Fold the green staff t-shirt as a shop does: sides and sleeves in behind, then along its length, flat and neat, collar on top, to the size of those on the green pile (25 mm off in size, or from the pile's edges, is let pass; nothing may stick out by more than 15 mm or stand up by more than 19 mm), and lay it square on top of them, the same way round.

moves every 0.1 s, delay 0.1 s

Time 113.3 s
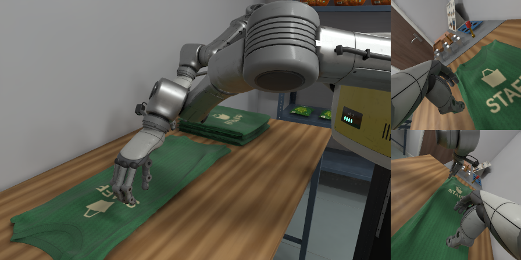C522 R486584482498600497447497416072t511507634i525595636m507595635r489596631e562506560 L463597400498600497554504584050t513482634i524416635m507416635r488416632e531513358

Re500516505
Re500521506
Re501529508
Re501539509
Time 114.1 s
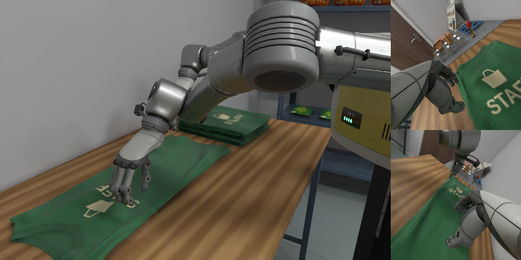C522 R488585483499600497446497416072t511507634i525595636m507595635r489595631e566522565 L463597399498600497554504584050t513482634i524416635m507416635r488416632e531513357

R529514506 L491499483
R529515506500501500500 L491499483500501500500
R529516505501501499500 L490502482
R530517505501502499500e527515506 L489507479500502501500
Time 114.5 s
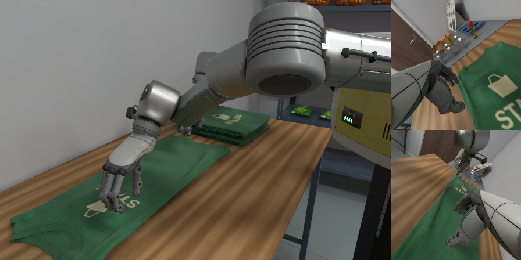C522 R500592486497600496445496417072t511507634i525595636m507595635r489595631e577532569 L459597392499600497555503583050t513482634i524416635m507416635r488416632e531514353

R527517507501503500500e520482503 L489509478500503501500
R521514505e505446498 L492509482
R516512501500501500500e492437493 L495508488500502500500
R514512498e488457491 L495510490
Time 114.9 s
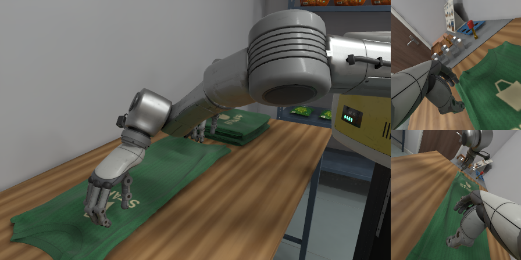C522 R510598489497600498442496419072t511507634i525595636m507595635r489595631e586526570 L454600384498600497557504582050t513482634i524416635m507416635r488416632e531516349

R513512500500501499500e493477495 L494508490500501501500
R512517501 L496513491500501501500
R511523500500501500500 L498519492
R508525499 L499522494
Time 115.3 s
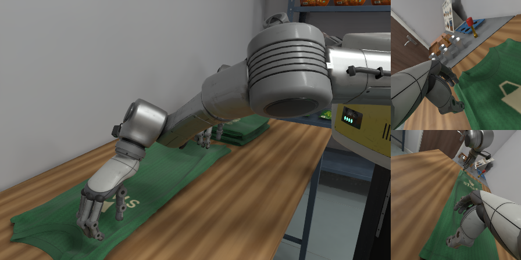C522 R515605489498600497441497419072t511507634i525595636m507595635r489595631e583515568 L451605380498600497559504581050t513482634i524416635m507416635r488416632e531520348

R505524499e487508499 L499522497
R502519499e488508499 L500518499
R502513499 L501513499
R501506500 L502507499
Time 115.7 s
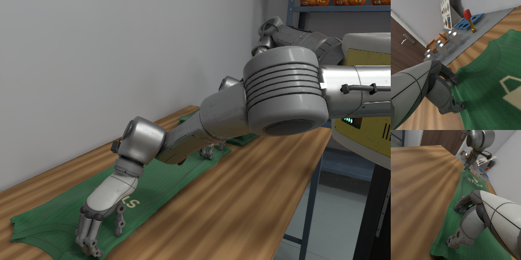C522 R517615488498600497440497420072t511507634i525595636m507595635r489595631e580520568 L450615379498600497559504580050t513482634i524416635m507416635r488416632e530527349

hold
hold
Rm500499500
hold
